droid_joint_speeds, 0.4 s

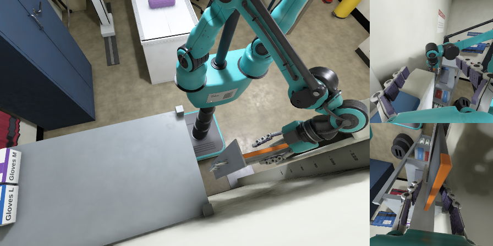R joints -26 19 111 -25 101 114, 506 -60 41, 2 -46 -89, 100 0 2, 50. L joints 44 4 106 86 114 103, 438 243 296, 33 -94 -7, -90 -34 26, 116. Torso joints 506. Camera 569 -372 626, -37 13 -92, 26 97 3

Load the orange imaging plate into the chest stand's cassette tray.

[0.05, -0.14, -0.32, 0.09, -0.07, 0.00, 0.57, 0.00, 0.00, 0.00, 0.00, 0.00, 0.00, 0.00, 0.000]
